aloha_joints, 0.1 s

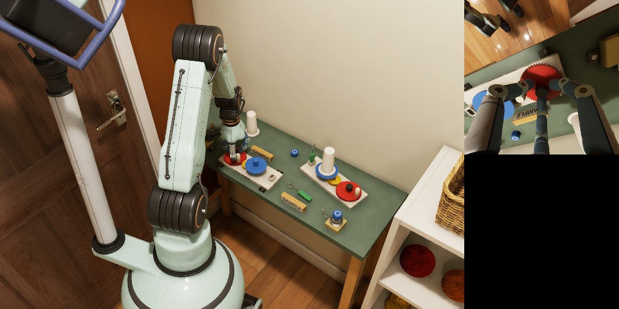R joints -8 28 118 -3 26 -9, 407 60 44, 0 0 -100, 94 34 0, 29, tips 0 -22 147, 19 11 146, -19 11 146. Torso joints 266. Camera -491 -407 1100, 61 32 -73, 39 -92 -8
[-0.139, 0.492, 2.051, -0.049, 0.452, -0.163, 0.20, 0.000, -0.022, 0.147, 0.019, 0.011, 0.146, -0.019, 0.011, 0.146, 0.266]

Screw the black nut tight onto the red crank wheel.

[-0.138, 0.492, 2.051, -0.047, 0.452, -0.602, 0.20, 0.000, -0.022, 0.147, 0.019, 0.011, 0.146, -0.019, 0.011, 0.146, 0.266]
